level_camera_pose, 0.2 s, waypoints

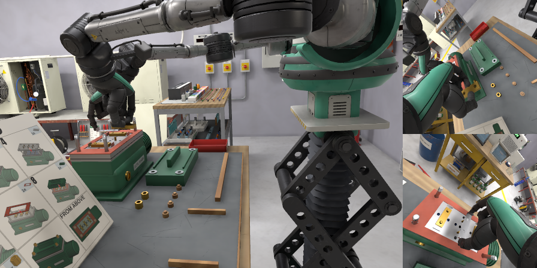R -288 187 818, 3 100 2, -99 3 16, 45, tips 15 6 125, 15 87 125, 6 45 62, -10 42 56, -22 42 51. L -186 150 632, -6 100 1, -15 0 -99, 6, tips 18 -32 107, 18 -60 109, 7 -45 62, -10 -43 56, -22 -42 51. Base. Camera 374, -2 27 96, 100 6 0
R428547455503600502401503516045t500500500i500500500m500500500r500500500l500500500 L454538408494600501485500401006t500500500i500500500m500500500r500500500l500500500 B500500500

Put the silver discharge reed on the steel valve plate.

R428547455503600502401503517030t502509500i500491500r500501499l501499501 L454537408494600501485500401000t500491495i502511494
